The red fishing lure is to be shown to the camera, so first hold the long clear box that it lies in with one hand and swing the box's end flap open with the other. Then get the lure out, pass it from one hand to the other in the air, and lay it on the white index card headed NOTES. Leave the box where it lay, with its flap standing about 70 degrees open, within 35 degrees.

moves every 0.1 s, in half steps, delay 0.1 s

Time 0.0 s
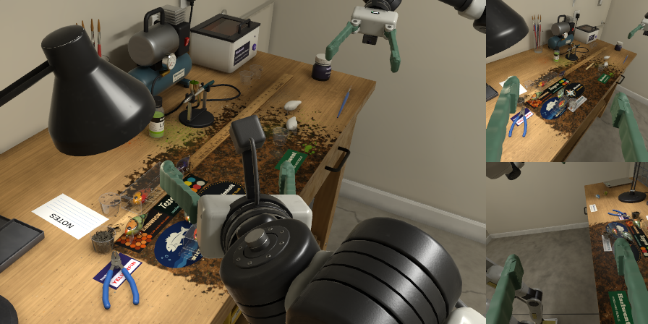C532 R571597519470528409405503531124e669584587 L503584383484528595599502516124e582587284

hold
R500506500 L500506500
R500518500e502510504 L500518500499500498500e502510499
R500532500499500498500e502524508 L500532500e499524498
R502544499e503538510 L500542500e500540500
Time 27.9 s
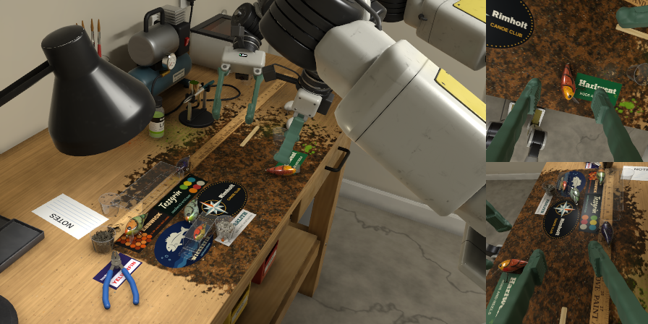C532 R507637519489558419401501514058e595575573 L538644502485598516523488597070e528548424

L516502514495482489500
hold
L500500500
hold
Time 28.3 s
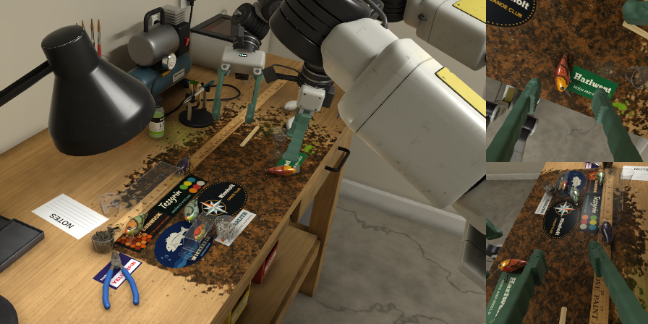C532 R507637519489558419401501514058e595575573 L540644504489599512515490598070e530549428

L502504499500500500483
L516528496
L529552494500502500500e486546512
L530560493e482560514
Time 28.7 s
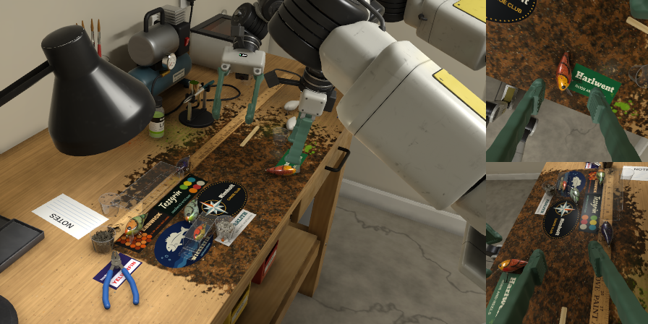C532 R507637519489558419401500514058e595575573 L543650503489599512515490598053e529553429

L521554494e482558509
L510544497e488544506
L498534501e492538506
L486520503e493518499
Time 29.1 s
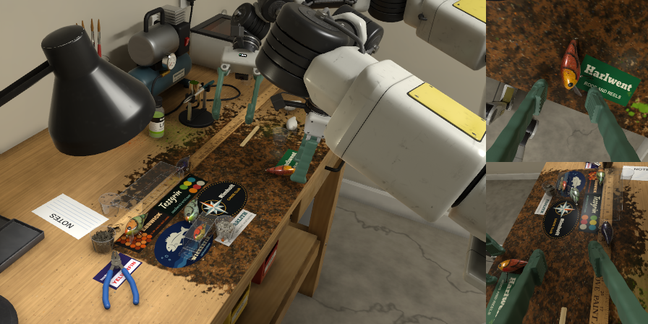C532 R507637519489558419401500514058e595575573 L546659503489599512516490598053e526563431

L477508503e495500494
L471502504e497496495
L475502504e494498492
L483502502
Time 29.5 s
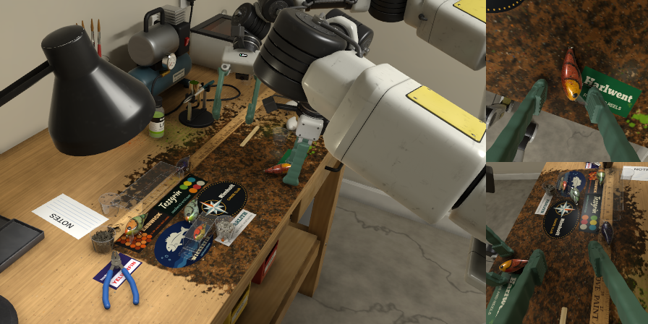C532 R507637519489558419401501514058e595575573 L541660503489599512516490598053e525563430

L487502502
L496502500500500500500
hold
hold
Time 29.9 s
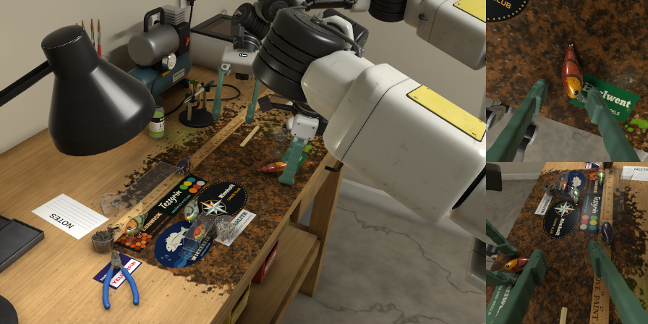C532 R507637519489558419401501514058e595575573 L540660504489599512516489598053e525563429

L498502501500500500463
hold
hold
hold
hold
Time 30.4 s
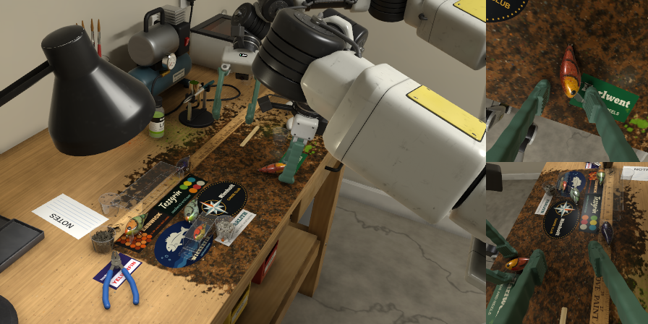C532 R507637519489558419401501514058e595575573 L540660504489599512516489598033e525563429

hold
hold
hold
hold
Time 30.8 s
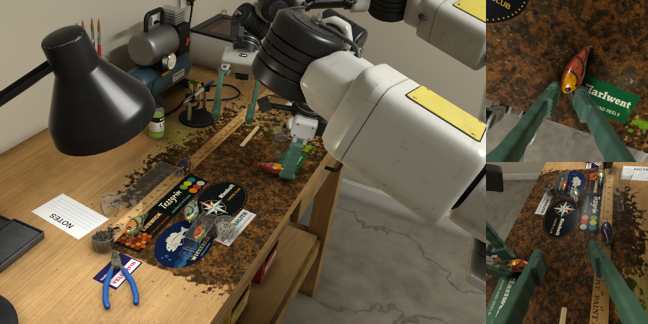C532 R507637519489558419401501514058e595575573 L540660504489599512516489598017e525563429

hold
hold
hold
hold
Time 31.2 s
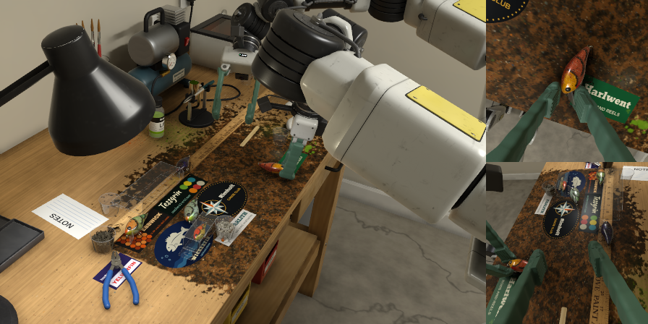C532 R507637519489558419401501514058e595575573 L540660504489599512516489598017e525563429

hold
hold
L500500496498514501500
L498500492497528504500
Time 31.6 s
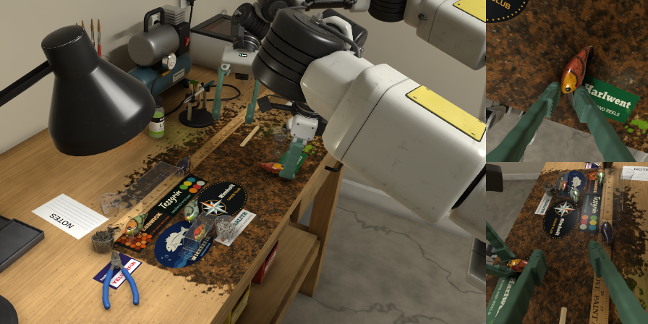C532 R507637519489558419401501514058e595575573 L540660503489599512519490598017e525563429

L496500493496532506500
L496500493496532506500
L496500493496534506500
L495500491498534505500
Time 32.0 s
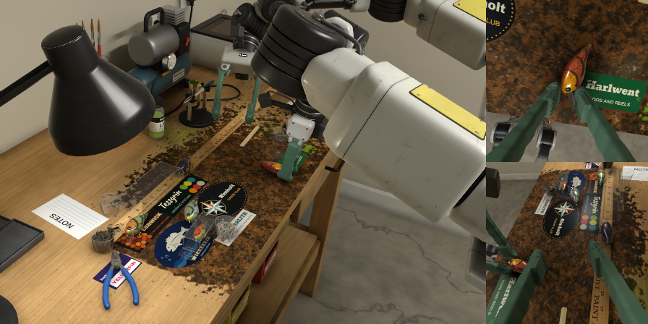C532 R507637519489558419401501514058e595575573 L539660502488598513543494590017e525561428

L494500492498532505500
L494500492498532505500
L493500495498532505500
L493500495498532505500e500484491
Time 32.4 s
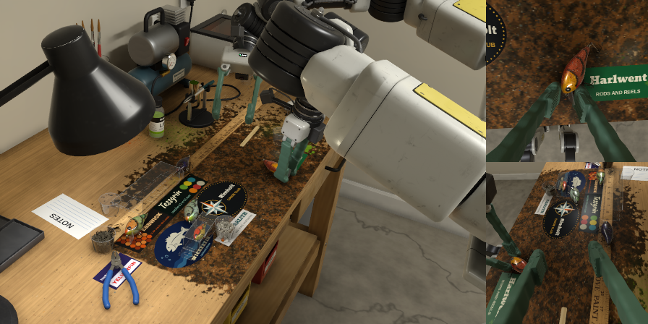C532 R507637519489558419401501514058e595575573 L538660500487598514563497577017e523560426

L495500494498534505500
L495500494498530505540
L496500497500518504540
L497500499501508502540
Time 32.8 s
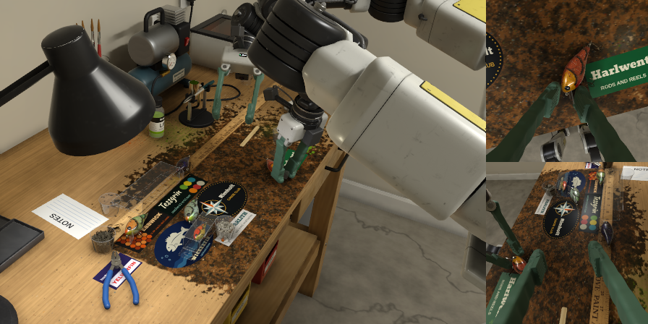C532 R507637519489558419401501514058e595575573 L537660499486598516578500563030e523557424

L500500500500502500536
L500500500
hold
hold
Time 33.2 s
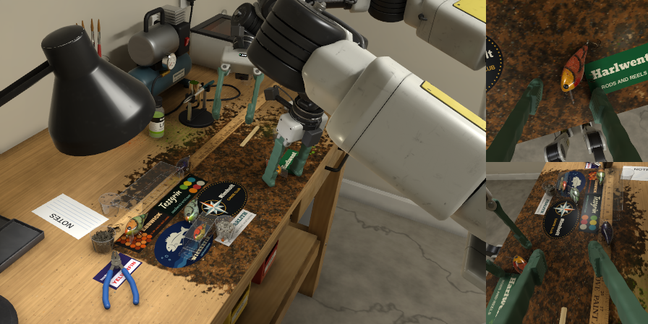C532 R507637519489558419401501514058e595575573 L537660499486598516578500562066e523557424

hold
hold
hold
hold
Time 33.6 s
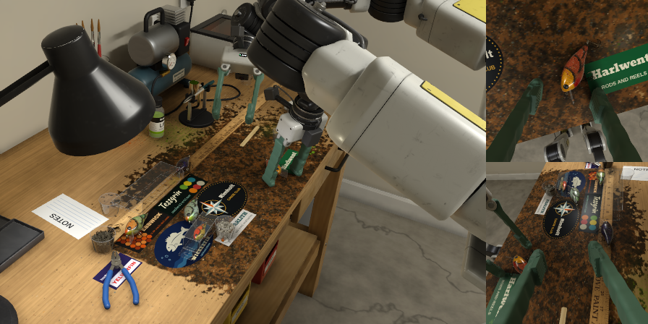C532 R507637519489558419401501514058e595575573 L537660499486598516578500562066e523557424

hold
hold
hold
L498500501500502500508
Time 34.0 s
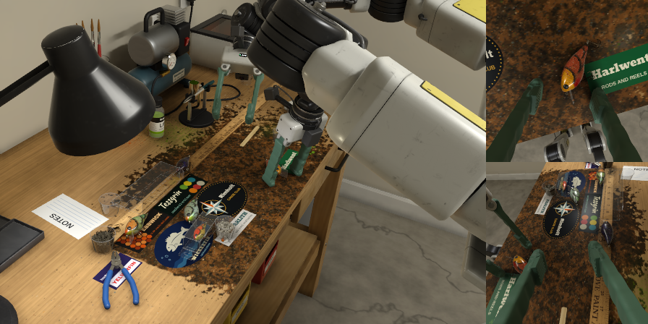C532 R507637519489558419401501514058e595575573 L537660499487598516578500562066e523557424

L495500507500516500500
L489502514500530500500
L487502518502534499500
L488500515502530499500
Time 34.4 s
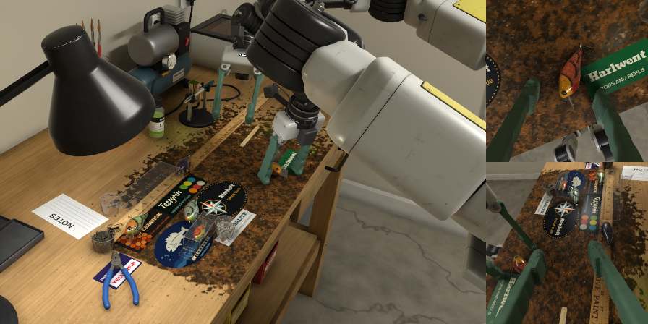C532 R507637519489558419401501514058e595575573 L535661502490598519588500548074e522557423

L492500511500520500500
L498500505500512500500
hold
hold
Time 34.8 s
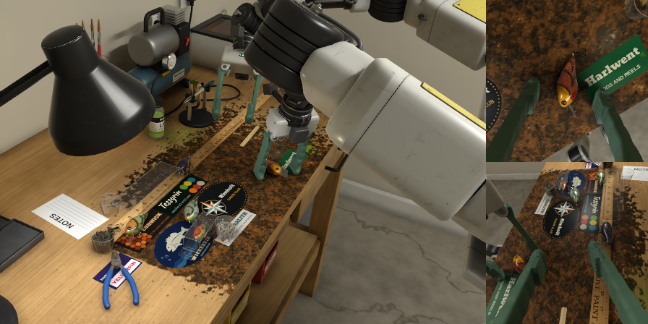C532 R507637519489558419401501514058e595575573 L534660503492598520592500538074e522557422

hold
L498500501500500500460
L500500500500500500460
L500500500500500500460
hold
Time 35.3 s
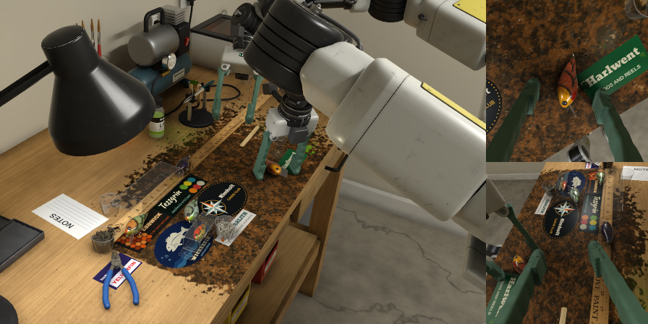C532 R507637519489558419401501514058e595575573 L534660503492598520592500538068e522557422

L500500500500500500460
L500500500500500500467
hold
hold
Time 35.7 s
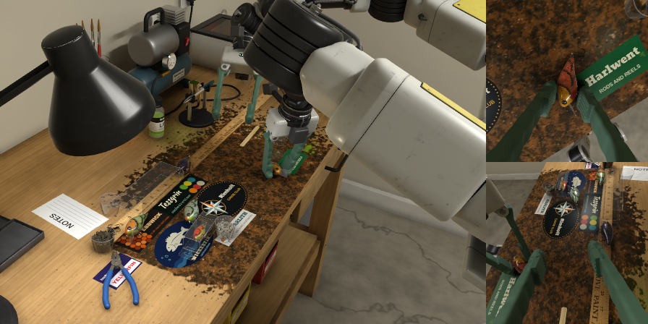C532 R507637519489558419401501514058e595575573 L534660503492598520592500538028e522557422

L500502500
hold
hold
hold
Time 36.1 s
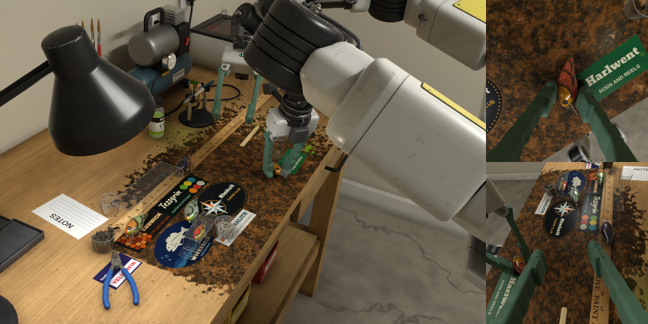C532 R507637519489558419401501514058e595575573 L534660503492598520592500538027e522557422

hold
hold
hold
hold
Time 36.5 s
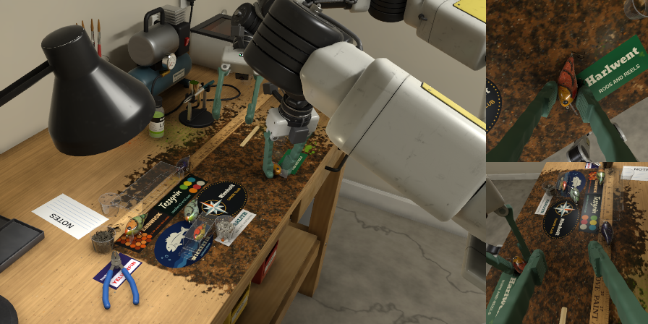C532 R507637519489558419401500514058e595575573 L534659503492598521592499538024e522557422

L498502501500500500500
hold
hold
L500502500498500501504
